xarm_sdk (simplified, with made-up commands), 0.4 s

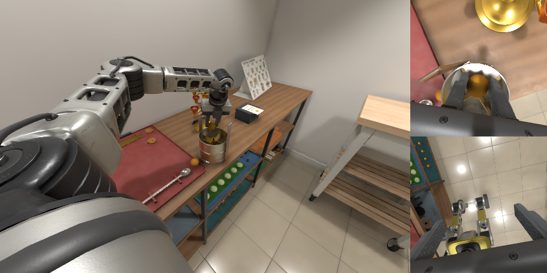R 370 -163 1253, 0 0 -100, 0 -100 0, 110. L 512 430 952, 7 25 -97, 82 -56 -9, 34. Base. Head 45 38. Camera 101 61 1312, 56 56 -62, 71 -71 0
right.set_servo_cartesian([369.9, -163.2, 1253.1, 180.0, 0.0, 0.0])
right.set_gripper_position(850)
left.set_servo_cartesian([512.0, 429.7, 951.7, -174.7, -14.3, 54.2])
left.set_gripper_position(260)
base.move(0.0, 0.0, 0.0)
head.move(44.9, 38.0)

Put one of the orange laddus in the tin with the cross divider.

right.set_servo_cartesian([369.6, -163.1, 1253.4, 180.0, 0.0, 0.0])
left.set_servo_cartesian([515.9, 430.6, 951.2, -175.0, -14.7, 54.5])
left.set_gripper_position(243)
base.move(-0.1, 0.0, 0.0)
head.move(44.8, 38.0)
